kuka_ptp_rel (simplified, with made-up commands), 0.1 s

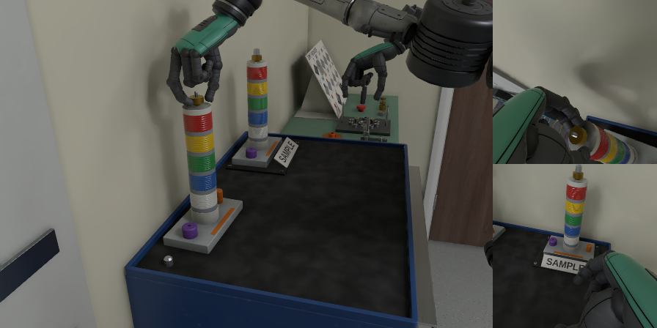R joints 53 96 -50 131 -97 44 -121, 426 -252 171, 7 49 -87, 99 -14 0, 39, tips 15 9 125, 15 84 126, 6 44 74, -10 40 66, -21 39 59. L joints 101 3 -75 32 46 -93 67, 686 145 260, 1 2 -100, -72 -70 -2, 26, tips 16 -26 124, 23 -67 125, 6 -67 126, -10 -40 66, -21 -39 59. Torso joints 352. Base. Camera 399 823 461, 26 -87 -41, -96 -28 -3

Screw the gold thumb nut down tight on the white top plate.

R: PTP_REL {A1 -0.01, A2 0.06, A3 -0.02, A4 -0.02, A5 0.07, A6 -0.06, A7 -0.07}
R: GRIP(39.5)
L: PTP_REL {A1 -0.06, A2 0.08, A3 0.02, A4 0.20, A5 0.02, A6 0.07, A7 -0.11}
L: GRIP(18.7)
L: SET_thumb({thumb_x -0.4, thumb_y -1.6, thumb_z 0.0})
L: SET_index({index_x 0.0, index_y 1.9, index_z 0.0})
L: SET_middle({middle_x 0.0, middle_y -1.2, middle_z -0.3})
